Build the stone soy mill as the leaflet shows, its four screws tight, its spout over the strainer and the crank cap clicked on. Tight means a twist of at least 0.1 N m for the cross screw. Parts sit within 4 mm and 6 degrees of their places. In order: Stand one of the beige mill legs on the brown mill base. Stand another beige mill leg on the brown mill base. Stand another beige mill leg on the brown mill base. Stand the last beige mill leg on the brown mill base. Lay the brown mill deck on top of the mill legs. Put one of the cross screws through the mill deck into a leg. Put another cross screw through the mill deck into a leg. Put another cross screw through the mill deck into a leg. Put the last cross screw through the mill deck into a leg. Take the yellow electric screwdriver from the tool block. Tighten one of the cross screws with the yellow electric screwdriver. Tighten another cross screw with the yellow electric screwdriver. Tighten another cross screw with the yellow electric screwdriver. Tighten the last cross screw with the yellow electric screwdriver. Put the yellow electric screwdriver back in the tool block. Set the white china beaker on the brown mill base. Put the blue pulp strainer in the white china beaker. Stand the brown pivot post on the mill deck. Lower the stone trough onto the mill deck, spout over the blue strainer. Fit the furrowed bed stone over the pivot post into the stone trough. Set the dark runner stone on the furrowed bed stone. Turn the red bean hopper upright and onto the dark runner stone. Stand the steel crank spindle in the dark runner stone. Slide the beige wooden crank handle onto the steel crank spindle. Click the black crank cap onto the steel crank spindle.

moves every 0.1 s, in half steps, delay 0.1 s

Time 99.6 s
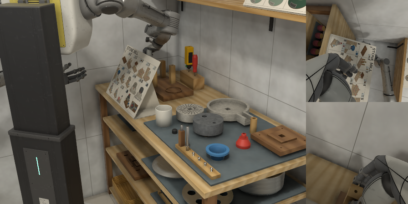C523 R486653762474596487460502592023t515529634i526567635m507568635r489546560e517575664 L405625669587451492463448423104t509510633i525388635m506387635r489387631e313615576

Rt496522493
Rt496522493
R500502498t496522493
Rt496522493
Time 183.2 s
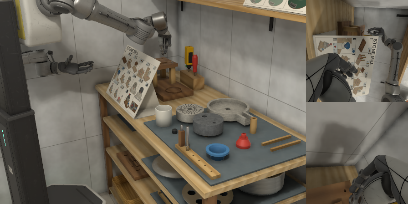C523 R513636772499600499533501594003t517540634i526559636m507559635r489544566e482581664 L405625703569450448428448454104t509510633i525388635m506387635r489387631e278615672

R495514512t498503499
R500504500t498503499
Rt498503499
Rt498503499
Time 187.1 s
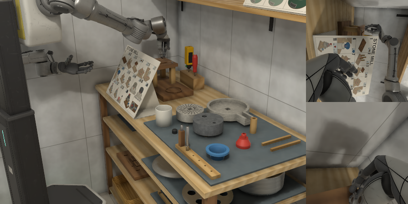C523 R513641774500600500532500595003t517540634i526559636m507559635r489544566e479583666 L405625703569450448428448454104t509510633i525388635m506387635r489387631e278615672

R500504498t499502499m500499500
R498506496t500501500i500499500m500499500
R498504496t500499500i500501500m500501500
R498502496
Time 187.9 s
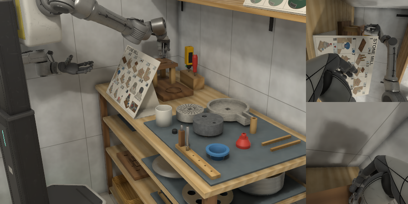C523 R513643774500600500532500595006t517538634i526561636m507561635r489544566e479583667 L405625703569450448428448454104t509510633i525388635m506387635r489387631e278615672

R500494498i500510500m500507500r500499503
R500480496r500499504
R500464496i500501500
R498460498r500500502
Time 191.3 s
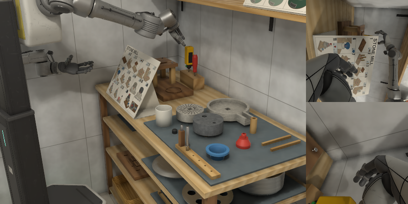C523 R542621766558580516480495598057t513514634i525588635m507588635r489589631e494574650 L405625703569450448428448454104t509510633i525388635m506387635r489387631e278615672

R538492497500482478500
R526506496501488484500
R514510497501494490500
hold
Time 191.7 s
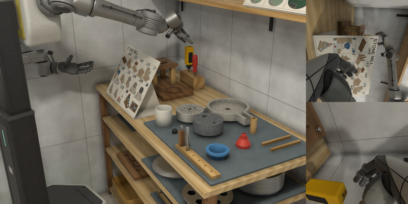C523 R551620766568569524468499595057t513514634i525588635m507588635r489589631e495572650 L405625703570451448428448454104t509510633i525388635m506387635r489387631e278615672

R500498498500500500500
hold
hold
hold
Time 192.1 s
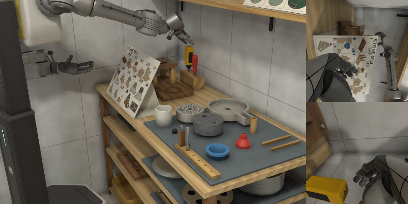C523 R552621766569568524467500594057t513514634i525588635m507588635r489589631e495572650 L405625703569450448428448454104t509510633i525388635m506387635r489387631e278615672

R498520498
R496542498
R496552498
R498548498
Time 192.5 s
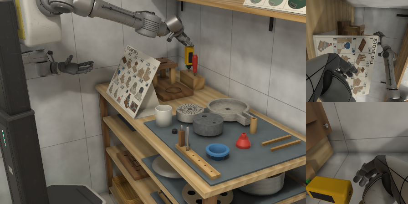C523 R551627766569568524467500594057t513514634i525588635m507588635r489589631e493576651 L405625703570451448428448454104t509510633i525388635m506387635r489387631e278615672

R498550498
R498550498t500501500i500498500m500498500r500498500
R496546498t501505500i500495500m500495500r500495500
R498538498r500495500
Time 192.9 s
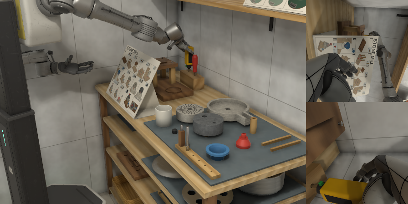C523 R552638766569568524467500594056t513515634i525587635m507587635r489588631e488581655 L405625703570451448428448454104t509510633i525388635m506387635r489387631e278615672

R498524498i500495500m500495500r500495500
R498510498t501504500i500495500m500495500r500495500
Ri500495500m500495500r500495500
Rt501503500i500495500m500495500r500495500
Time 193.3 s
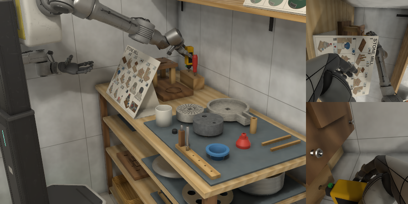C523 R552642766569568524467500594046t513519634i525581635m507581635r489582631e486582657 L405625703570450448428448454104t509510633i525388635m506387635r489387631e278615672

R498496496t501503500i500495500m500495500r500495500
Rt501504500i500498500m500495500r500495500
Rt500508499i499495499m500498499r500495500
Rt502526494i498487497m500495498r500496499
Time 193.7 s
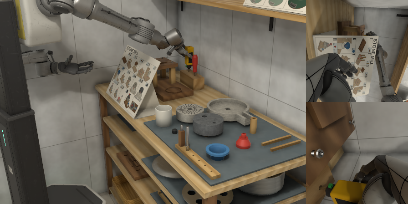C523 R552642766569568524467500594039t514521634i525577636m507576636r489576632e486582657 L405625703569450448428448454104t509510633i525388635m506387635r489387631e278615672

Rt505542485i498478493m500490496r500494498
Rt505545482i498475492m499488496r500492498
Rt505545482i497473491m499485496r500493498
Rt505544482m499485495
Rt505544482r500492498
R496496498t505545482
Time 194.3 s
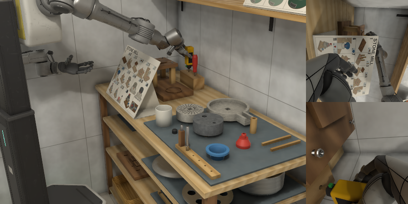C523 R552642766569568524467500594036t514524634i524576635m506576635r488576631e487582656 L405625703569450448428448454104t509510633i525388635m506387635r489387631e278615672

Rt505545481r500493498
Rt505545481
Rt505545481
Rt505545481
R496482498t504545481
R496458498t504545481
R498434498t504545482
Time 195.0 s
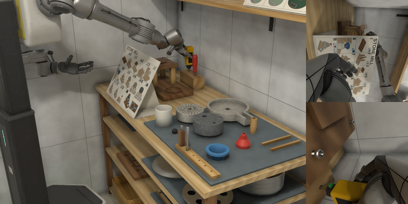C523 R551641766569568524467500594036t514524634i524576635m506576635r488576631e488581655 L405625703570450448428448454104t509510633i525388635m506387635r489387631e278615672

R498416498t504545481
R494418499502502500500t504545481
R488430495500504500500t504545481
R475440490500512500500t504545481
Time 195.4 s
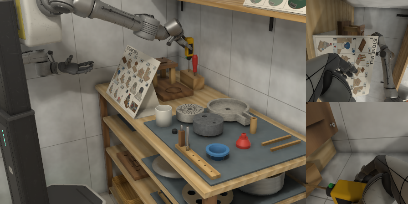C523 R551627766569568524468500595036t514524634i524576635m506576635r488575631e493577651 L405625703569450448428448454104t509510633i525388635m506387635r489387631e278615672

R460436481500522500500t504545481
R446428472500528500500t503545481
R437418469500526498500t503545481
R435418463500520498500t503545481i499473491e514490475
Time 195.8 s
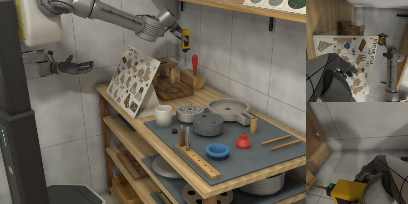C523 R544615762571569514480500598036t514524634i524576635m506576635r488575631e495578645 L405625703569450448428448454104t509510633i525388635m506387635r489387631e278615672

R434424455t503545481
R438440451498498500500t503545481
R448464450498488500500t503545481i497474491
R460490457498486500500t503545481
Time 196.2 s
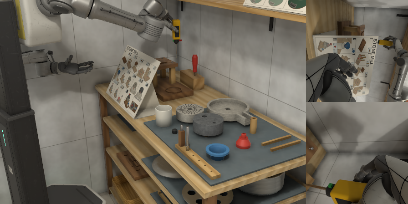C523 R531600753573568509487500599035t514524634i526575635m506576635r489576631e498576638 L405625703569450448428448454104t509510633i525388635m506387635r489387631e278615672

R476514472500490500500t503545481
R487520487t503545481
Rt503545481
R496498498498500500500t503545481
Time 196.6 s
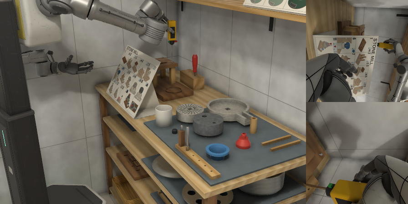C523 R525601747572568514480500598035t514524634i526575635m506576635r489576631e499578630 L405625702570451448428448454104t509510633i525388635m506387635r489387631e278615672

Rt503545481m500486495
Rt503545481
R498500498t503545481
R500504500498500500500t503545481
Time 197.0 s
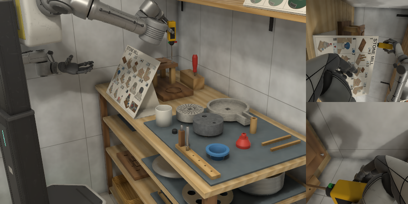C523 R525601747572568514480501598035t514524634i526575635m507576635r489576631e499577630 L405625703569451448428448454104t509510633i525388635m506387635r489387631e278615672

R498508502496500500500t503545481
R498508500t502545481
R496506498t502545481
R498506498t502545481
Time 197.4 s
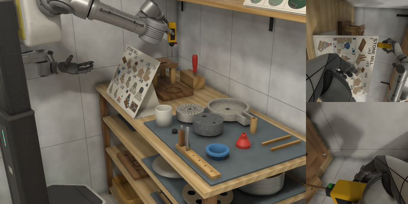C523 R525603747572568512480503598035t514524634i526575635m507576635r489576631e499578631 L405625703570451448428448454104t509510633i525388635m506387635r489387631e278615672

R498506498t502545481
R498510498t502545481
R498514498t502545481
R498516498t502545481
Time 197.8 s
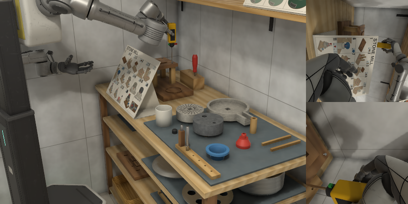C523 R525604747572568513480502598035t514524634i526575635m507576635r489576631e499578631 L405625702569450448428448454104t509510633i525388635m506387635r489387631e278615672

R500518498t502545481
Rt502545481
R502516496498500502500t502545481
R502516496t502545481r501494499
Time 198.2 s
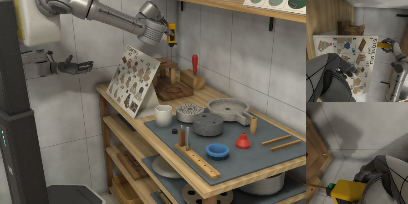C523 R525604748572568513480502598035t514524634i525575635m507575635r488575631e498579631 L405625702569450448428448454104t509510633i525388635m506387635r489387631e278615672

Rt502545481
Rt502545481
Rt502545481
Rt502545481
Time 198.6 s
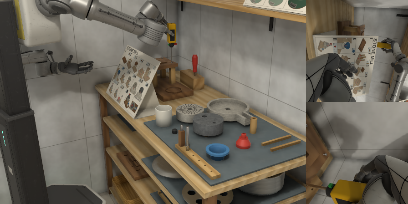C523 R525605748572568513480502598036t514523634i525575635m507575635r489575631e498579631 L405625702569450448428448454104t509510633i525388635m506387635r489387631e278615672

R502516496t502545481
R500516496t502546481
Rt502546481
R500516496t502545481
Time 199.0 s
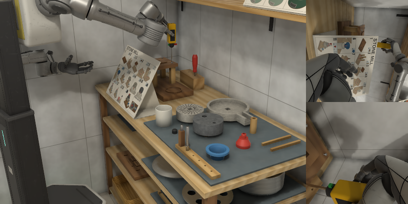C523 R525605748572568513480502598036t514523634i526575635m507575635r489575631e498579631 L405625702569450448428448454104t509510633i525388635m506387635r489387631e278615672

R502516496t502545481
R502516496t502546481
Rt502546481
Rt502545481
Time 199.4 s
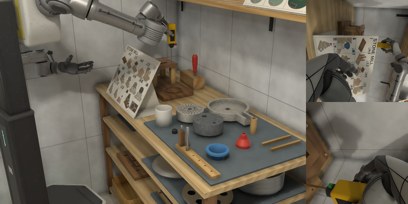C523 R525605748572568513480502598036t514523634i526575635m507575635r489575631e498579631 L405625702569450448428448454104t509510633i525388635m506387635r489387631e278615672

R500516496t502545481
R500516496t502546481
Rt502546481
R502516496t502546481
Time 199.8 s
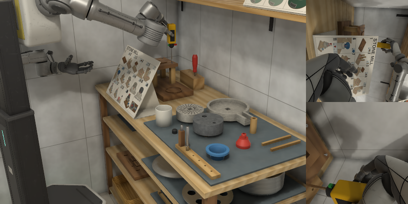C523 R525605748572568513480502598036t514523634i526575635m507575635r489575631e498579631 L405625702569450448428448454104t509510633i525388635m506387635r489387631e278615672

R502516496t502546481
Rt502545481
R500516498t502545481
Rt502546481
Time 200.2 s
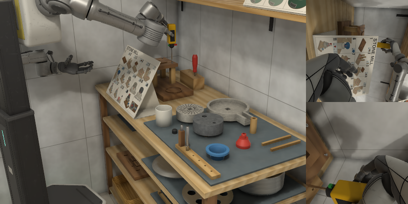C523 R525606748572568513480502598035t514523634i526575635m507575635r489575631e498579631 L405625702569450448428448454104t509510633i525388635m506387635r489387631e278615672

Rt502546481
R502518496t502546481
Rt502546481
Rt502546481
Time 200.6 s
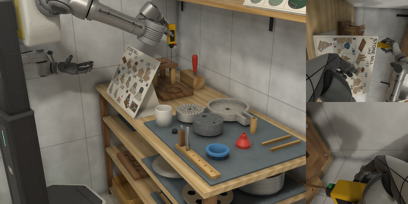C523 R525606748572568513480502598035t514523634i526575635m507575635r489575631e498580631 L405625703569450448428448454104t509510633i525388635m506387635r489387631e278615672

Rt505546481i497474491
Rt505546481
Rt505546481
Rt505546481
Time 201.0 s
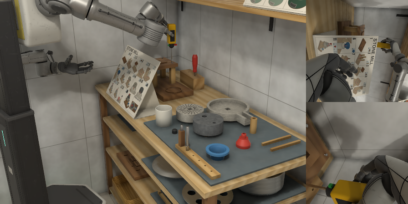C523 R525606748572568513480502598035t514523634i526575635m507575635r489575631e498580631 L405625702569450448428448454104t509510633i525388635m506387635r489387631e278615672

Rt505546481
Rt505546481
Rt505546481
Rt505546481
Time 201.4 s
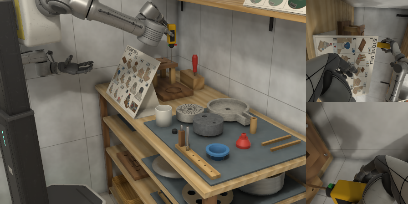C523 R525606748572568513480502598035t514523634i526575635m507575635r489575631e498580631 L405625702569450448428448454104t509510633i525388635m506387635r489387631e278615672

Rt505546481
Rt505546481
Rt505545481
Rt505546481
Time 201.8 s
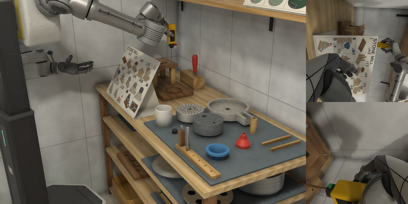C523 R525606748572568513480502598035t514523634i526575635m507575635r489575631e498580631 L405625702569450448428448454104t509510633i525388635m506387635r489387631e278615672

Rt505546481
Rt505546481
Rt505545481
Rt505546481
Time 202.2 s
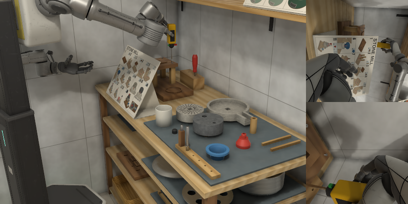C523 R525606748572568513480502598035t514523634i526575635m507575635r489575631e498580631 L405625702569450448428448454104t509510633i525388635m506387635r489387631e278615672

R500520496t505546481
Rt505546481
Rt505546481
Rt505546481
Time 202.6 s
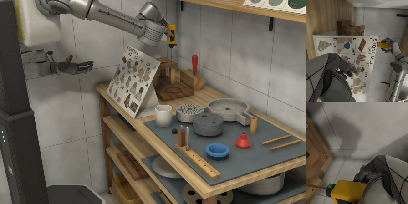C523 R525606748572568513480502598035t514523634i526575635m507575635r489575631e498580631 L405625702569450448428448454104t509510633i525388635m506387635r489387631e278615672

Rt505546481
Rt505546481
Rt505546481
Rt505546481
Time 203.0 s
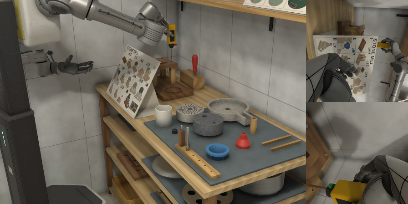C523 R525606748572568513480502598035t514523634i526575635m507575635r489575631e498580631 L405625702569450448428448454104t509510633i525388635m506387635r489387631e278615672

Rt505546481
Rt505546481
R502510496t505546481
R502498496t505546481
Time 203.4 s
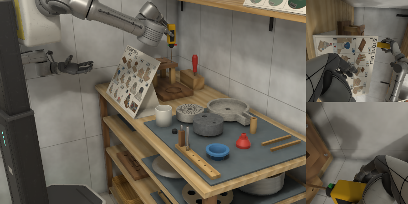C523 R525606748572568513480502598035t514523634i526575635m507575635r489575631e498580631 L405625702569450448428448454104t509510633i525388635m506387635r489387631e278615672

R502486498t505545482
R502478498t505545482
R498476496t505545481r499493498
Rt505545481
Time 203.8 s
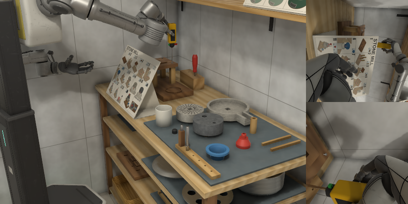C523 R526604748572569513480503598036t514523634i526575635m507575635r489576631e499578631 L406626703570451448428447454104t509510633i525388635m506387635r489387631e278615672

Rt505545481
Rt506545481
Rt506545481
Rt506545481
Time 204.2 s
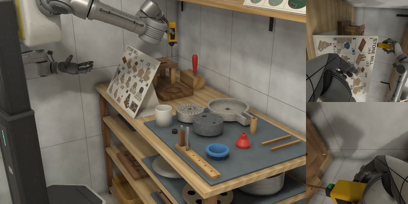C523 R525603747572569513480503598036t514523634i526575635m507575635r489575631e499577631 L405625702569450448428448454104t509510633i525388635m506387635r489387631e278615672

R498498500t506545481
Rt506545481
Rt506545481
Rt506545481r500493498
Rt506545481
Rt506545481
R498500498t506545481
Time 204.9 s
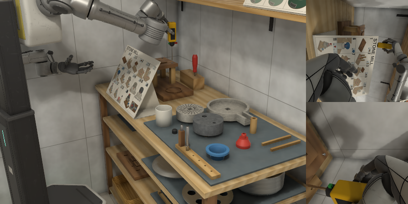C523 R525603748572569513480503598036t514523634i526575635m507575635r489575631e499577631 L405625703570451448428448454104t509510633i525388635m506387635r489387631e278615672

R498504500t506545481
R496508500502500500500t506545482
R496508498t506545482
R498506498t506545481
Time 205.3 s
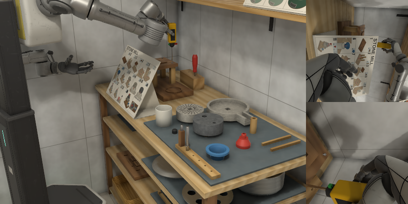C523 R525605748572569513480502598036t514523634i526575635m507575635r489575631e499578631 L405625703570451448428448454104t509510633i525388635m506387635r489387631e278615672

R498506498t506546481
R496506498t506546481
R496508498t506545481
R498510498t506545481
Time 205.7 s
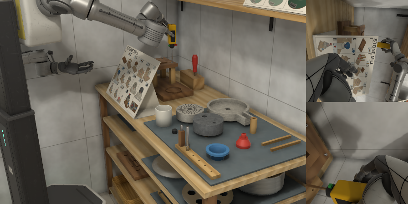C523 R525606748572568513480502598036t514523634i526575635m507575635r489575631e498580631 L405625703569451448428448454104t509510633i525388635m506387635r489387631e278615672

R500512498t506546481
R500514498t506546481
Rt506546481
Rt506546481
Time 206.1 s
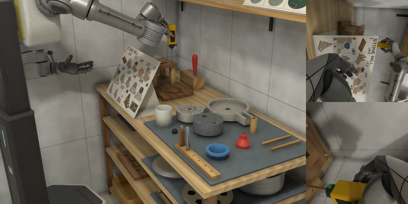C523 R525606748572568514480502598036t514523634i526575635m507575635r489575631e498580631 L405625702569450448428448454104t509510633i525388635m506387635r489387631e278615672

Rt506546481
Rt506546481
Rt506546481
Rt506546481
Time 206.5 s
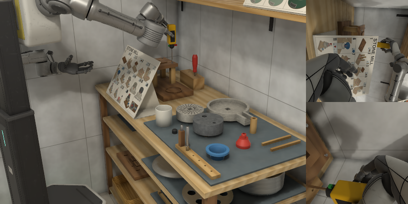C523 R525606748572568514479502598036t514523634i526574635m507575635r489575631e498580631 L405625703569450448428448454104t509510633i525388635m506387635r489387631e278615672

R500514496t506546481r500494499
R500514496t506546481
R500516496t506546481i496476492
Rt506547481
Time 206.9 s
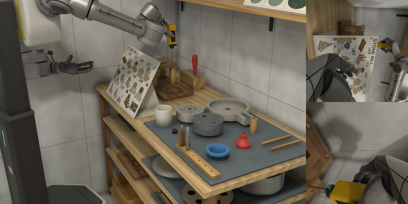C523 R525606748572568515478502598036t514522634i526573635m507575634r489575631e498580631 L405625702569450448428448454104t509510633i525388635m506387635r489387631e278615672

Rt506547481r501493498
Rt506547481
Rt506548480
Rt506547480r500494499
Rt506547481
Rt506547481m499488497
Rt506547480
Rt506548480i498477492
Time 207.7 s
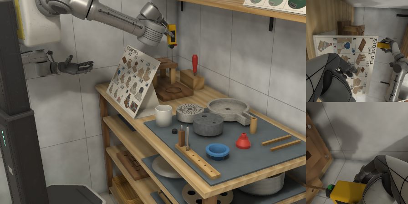C523 R525606748572568515478502597036t514522634i525573635m507574634r489575631e498580631 L405625702569450448428448454104t509510633i525388635m506387635r489387631e278615672

Rt506548480
Rt506547480
Rt506547480
Rt506547481
Rt506547480
R502510496500500502500t506548480
R501506494500494502500t506548480
R501502494500490502500t506548480
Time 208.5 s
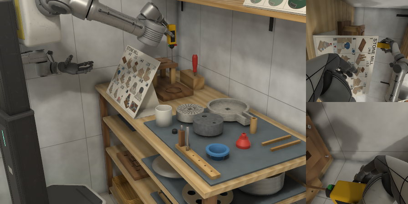C523 R525606748571568516476502597036t514522634i526573635m507575634r489575631e498580630 L405625703569450448428448454104t509510633i525388635m506387635r489387631e278615672

R501498494500488502500t506547480r500493498
R502496496500490502500t506547480
R500494496500492500500t506547481
R498492498500492500500t506547481m499487496
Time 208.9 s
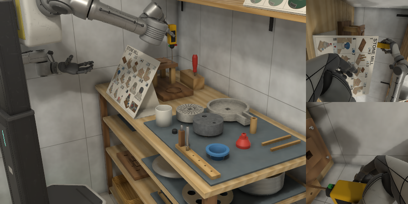C523 R525606748569569522468502595036t514523634i526574635m507575635r489575632e500577627 L406625703570451448428448454104t509510633i525388635m506387635r489387631e278615672

R498488498500492500500t506546481
R498484496500494500500t506546481
R496480496500494500500t506546481
R490476495t506547481
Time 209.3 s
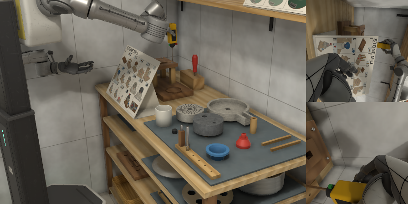C523 R525604747568569525463502593036t514523634i525574635m506575635r489575631e501575625 L405625703569451448428448454104t509510633i525388635m506387635r489387631e278615672

R481470488500496498500t506547481
R462470475500496500500t506546481
R441474465500496500500t506546481e506492471
R422482458500494500500t506546481e503500468
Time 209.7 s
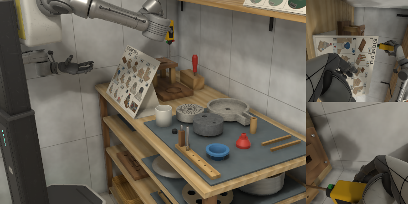C523 R518599743567569528460502592036t514523634i525574635m506575635r489575631e503572621 L405625703569450448428448454104t509510633i525388635m506387635r489387631e278615672

R412488457500494500500t506546481r501493498e500508470
R416498461498494500500t506546481
R429506470t506546481
R450518480500498500500t506546481
